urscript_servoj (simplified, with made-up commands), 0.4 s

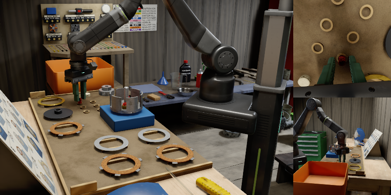R joints -41 51 73 0 56 50, 537 330 924, 0 0 -100, 16 99 0, 27. Torso joints 500. Base. Camera -251 1359 1357, 41 -86 -32, -90 -43 2
servoj([-0.7167, 0.8887, 1.2736, 0.0010, 0.9745, 0.8737])
rq_move(193)
set_torso([0.500])
set_base([0.000, 0.000, 0.0000])

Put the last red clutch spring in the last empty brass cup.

servoj([-0.7168, 0.8794, 1.2734, 0.0010, 0.9840, 0.8738])
rq_move(228)
set_base([0.000, 0.000, -0.0001])
